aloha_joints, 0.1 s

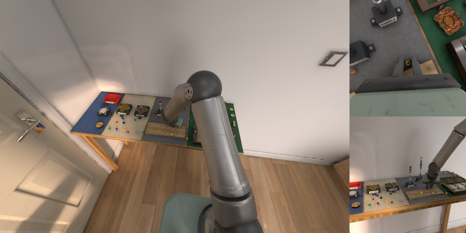R joints -23 48 11 105 -83 30 -57, 579 230 16, 49 -15 -86, -31 -95 0, 22. Torso joints 535. Camera 10 161 742, 65 10 -76, 15 -99 0
[-0.404, 0.845, 0.187, 1.834, -1.452, 0.520, -1.000, 0.20, 0.535]

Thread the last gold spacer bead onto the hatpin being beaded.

[-0.404, 0.845, 0.187, 1.834, -1.452, 0.519, -1.000, 0.09, 0.535]
